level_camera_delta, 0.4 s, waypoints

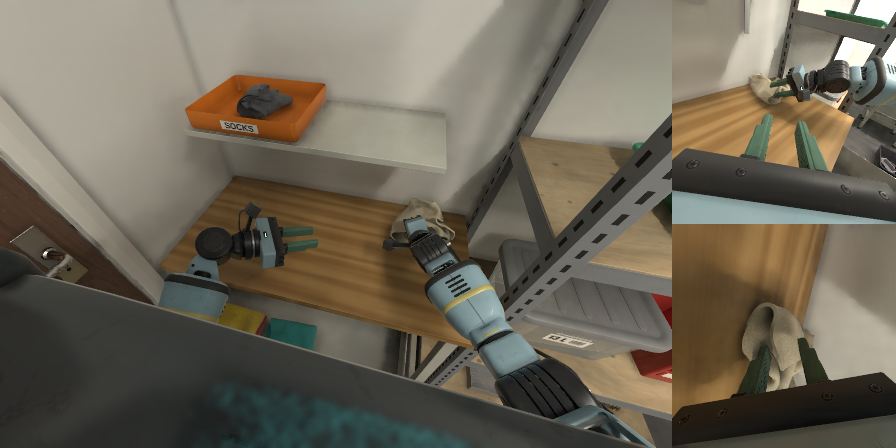R 221 599 537, 4 54 84, -30 -79 53, 36. L -61 492 414, 92 23 32, 33 1 -94, 30. Base. Head 15 47. Camera 1443, 0 73 68, 100 0 0

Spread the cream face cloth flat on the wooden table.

R502512520 L500500500 B500500500
